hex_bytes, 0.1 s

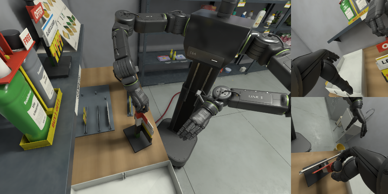R 4 484 430, -16 98 10, 84 19 -51, 36, tips 13 15 104, 20 63 106, 5 64 105, -8 34 54, -18 33 48. L 196 487 319, -42 89 -20, 60 43 68, 81, tips 13 10 103, 18 -89 104, 3 -90 105, -11 -90 102, -24 -88 86. Base. Camera 1609, 5 70 72, 100 -7 0

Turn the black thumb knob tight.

7FA7FE7FC8177925CD8F38008008008008008008008008008008008007FE80080C800800800800800800000800800800800800800800800800800800800800800800800800800
